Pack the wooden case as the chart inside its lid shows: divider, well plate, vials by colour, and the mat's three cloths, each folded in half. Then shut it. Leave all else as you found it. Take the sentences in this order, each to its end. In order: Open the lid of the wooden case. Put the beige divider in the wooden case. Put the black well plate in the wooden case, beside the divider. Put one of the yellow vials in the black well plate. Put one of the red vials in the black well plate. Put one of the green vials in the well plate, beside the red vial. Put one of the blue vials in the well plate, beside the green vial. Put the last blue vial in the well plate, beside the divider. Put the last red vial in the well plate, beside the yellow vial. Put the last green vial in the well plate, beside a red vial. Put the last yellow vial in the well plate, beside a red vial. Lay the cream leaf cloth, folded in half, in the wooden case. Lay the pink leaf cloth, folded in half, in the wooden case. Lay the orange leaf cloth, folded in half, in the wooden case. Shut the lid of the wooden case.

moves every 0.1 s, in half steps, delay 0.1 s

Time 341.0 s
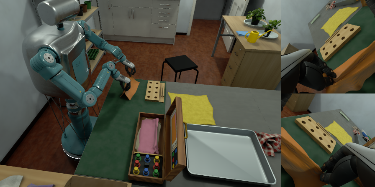C541 R478711508500600500599499488000t514534624i524546624m505548625e425680445 L484711555500600500401500512000t511457623i524451625m504444624e417673617

hold
hold
hold
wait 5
R504504500 L502504500500502498500
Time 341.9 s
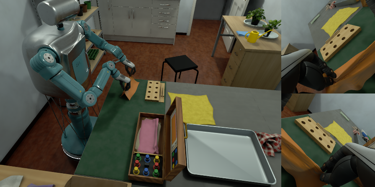C541 R478710508500600499599500488000t514534624i524546624m505548625e425680445 L484710555500600500401500512000t511457623i524451625m504444624e417673617

R508510499 L508510499
R512514499 L512514499
R514516498 L514516498
R516516498 L516516496
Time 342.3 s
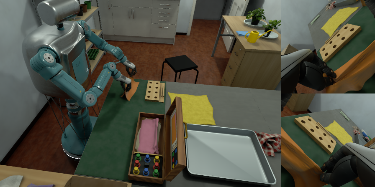C541 R480713508500600499599500488000t514534624i524546624m505548625e425680445 L485712555501600500401501512000t511457623i524451625m504444624e417674617

R516516500 L516518498
R516518498502498498500 L514518498
R514518498 L514518498
R514518496500500500500 L516518496
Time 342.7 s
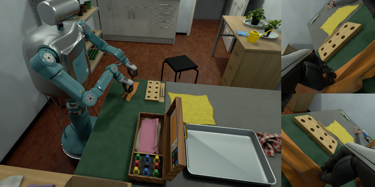C541 R483716507501600500599499488000t514534624i524546624m505548625e425680445 L489716554501600500401501512000t511457623i524451625m504444624e418675615

R514518498 L516516498
R514518498 L516516498
R514516498 L514518498
R516516498 L514518498
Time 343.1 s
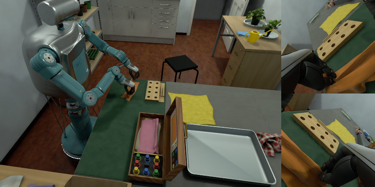C541 R486720507501600500599499488000t514534624i524546624m505548625e426680446 L492720554501600500401501512000t511457623i524451625m504444624e419676613

R516516498 L514518498
R512514499 L512514499
R506510499 L508508499
R504504500 L504504500
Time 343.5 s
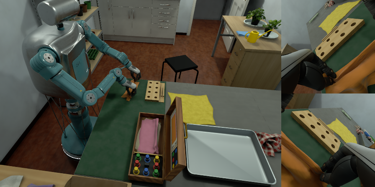C541 R489723507501600500599499488000t514534624i524546624m505548625e426680447 L495723553501600500401501512000t511457623i524451625m504444624e420677611

hold
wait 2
Rt503514496i496493497m499497498 L498502500t506489496i496509496m500500499
R500502500t502503498i498504500m499508500 L496502500t505502500i498498500m500493501
Rt502491500i500519502m499516500 Lt505517501i499480502m500486501
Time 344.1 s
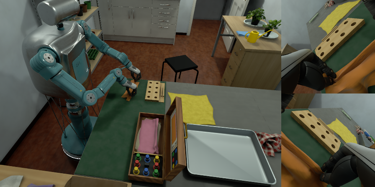C541 R489723507501600500599499488000t514534624i523547625m505549626e426679447 L495723553501600500401501512000t510457623i523451625m504444624e420677611

Rt502486500i500525500m500519500 L496500502t506522501i500478500m500484501
Rt501485501i499523499m500516500 Lt504520501i499478499
R500502500t500492500i499512499m500511500 L496502500t501510500i499489498
Lt500503500
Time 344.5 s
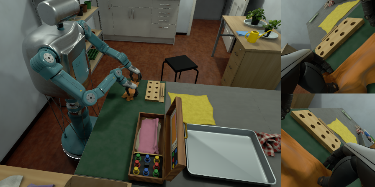C541 R489724507501600500599499488031t515523624i522569625m504568625e426680447 L494724553501600500401501512033t515477624i522430626m504428625e420677611

Rm500502500 L496502500
L496502500i500501500
R500502500 L496502500
L496500500
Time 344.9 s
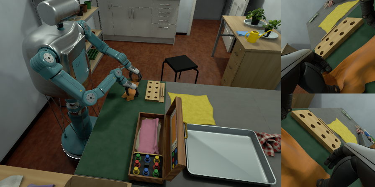C541 R489724507501600500599499488038t515520624i521573625m504573625e426680447 L493724554501600500401501512039t515480624i521426625m504426625e419677611

L496500500
L496502500
R498502500
hold
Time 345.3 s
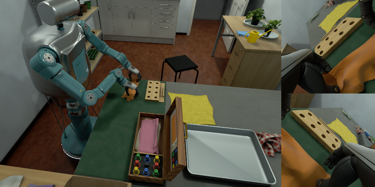C541 R489724507501600500599499488039t515520624i521573625m504573625e426680447 L493724554501600500401501512039t515480624i521427625m504426625e419677612

hold
hold
R502500500500500502500 L502498500498500504500t500495500i500504500m500504500
R504500498502500504500 L502496500499500508500
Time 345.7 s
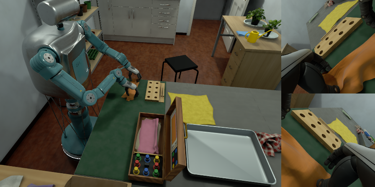C541 R489725507501600500599499488039t515520624i521573625m504573625e426680447 L492724554501600500401501512038t515480624i521427625m504426625e419677612

R506500499502500504500 L504496500501500510500i500504500m500504500
R504500500500500504500 L504498500501500508500t500496500i500504500m500504500
R504502500500500504500 L504498500500500504500t499496500i500504500m500504500
R504504500 L502500500i500504500m500504500
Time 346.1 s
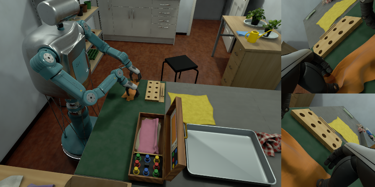C541 R490725507498600501599502488039t515520624i521573625m504573625e426679447 L493724553495600500401495512027t516474624i521433625m504432625e421677611

R504504500500500502500 Lt500496500i500504500m500504500
R504504500500500504500 L502500500t500496500i500504500m500504500
R502506500 L504500500t500496500i500504500m500504500
R502506500 L504502500500500498500t500496500i500504500m500504500
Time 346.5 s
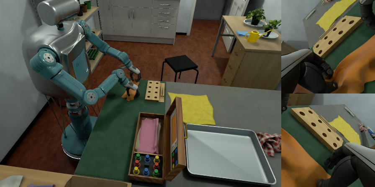C541 R490726507495600501599505488039t515520624i521573625m504573625e427679448 L493724553495600500401495512017t515470624i521438625m504437625e422677611

R500506500 Lt500496500i500504500m500504500
R500506500 L500502500500500498500t500496500i500504500m500504500
R500506500 L500500500500500496500t500496500i500505500m500504500
R500506500 L500500500500500496500t500496500i500505500m500504500
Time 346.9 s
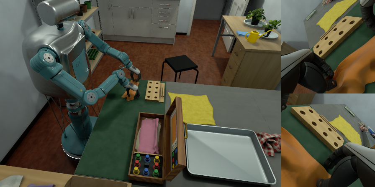C541 R490727507495600501599505488039t515520624i521573625m504573625e427679448 L494724553497600500401497512008t515465624i521443625m504442625e422677610

L500502500500500496500t500496500i500505500m500505500
R500502500 L500502500500500496500t500496500i500505500m500505500e497496506
R500502500 Lt500495500i500505499m500505500
L500500500500500498500t500494500i500506499m500505500
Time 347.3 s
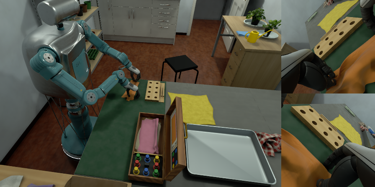C541 R490728507495600501599505488039t515520624i521573625m504573625e427679448 L494724553499600500401499512000t515462625i522447626m504447625e421677611

Lm500506499
Lt500493498i499504499m500502499
Lt501486495i498509497m501504497
Lt502480492i498513495m501506496
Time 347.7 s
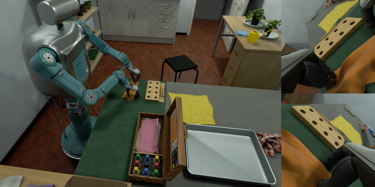C541 R490728507495600501599505488039t515520624i521573625m504573625e426679448 L494724553500600500401500513000t514462626i522448626m504449626e420677611

Lt503479492m501507496
Lm500507497
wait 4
Rt500504500i500496500m500495500
R498500500i500495500
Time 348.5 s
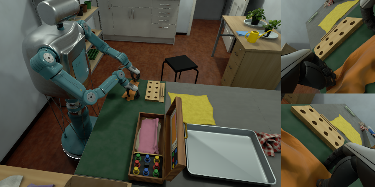C541 R490728507495600501599505488038t515520624i521573625m504573625e426679448 L494724553500600500401500513000t514461625i522451625m503449626e420677611

Rt500504500i500495500m500495500
R496500500500500498500t500504500i500495500m500495500
Ri500495500m500495500
R498500500t500503500i500495500m500495500
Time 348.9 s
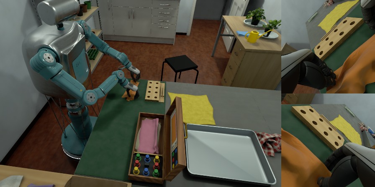C541 R490728507496600501599504488026t516525624i521566625m504566625e426679448 L494724553500600500401500513000t514461625i522451625m503449626e420677611

R498500500t499503500i500495500m500495500
R496500500500500498500t499503500i500495500m500495500
Rt500504500i500495500m500495500
R498500500t500504500i500495500m500494500
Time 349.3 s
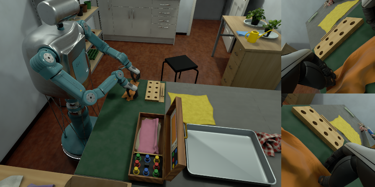C541 R489728507497600501599503488017t515528624i521560626m504560626e426680448 L494724553500600500401500513000t514461625i522451625m503449626e420677611

R498500500500500498500t500504500i500494500m500494500
R496500500t500504501i500494500m500494500e504498496
Rt500504500i500494499m500494499
R498500500500500498500t500506500i500494499m500493499
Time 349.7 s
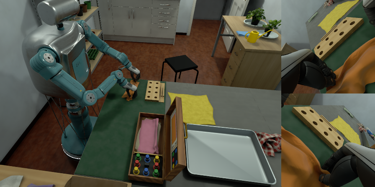C541 R489728507498600501599502488007t515532625i521554626m504554626e426680447 L494724553500600500401500513000t514461625i522451625m503449626e420677611

R498500500t500508499i500494499m500493499
R498500500t500503499
R498500500t500508498m501495498
Rt500515496i499492497m501493497
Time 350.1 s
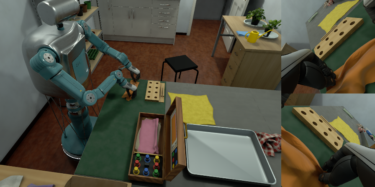C541 R489727507499600501599501488004t516532625i522551626m503551627e426680447 L494724553500600500401500513000t514461625i522451625m503449626e420677611

Rt501521493i498489495m501492495
Rt501521493i498489495
hold
Ri499488495
L500498500
R500496500 L500496500
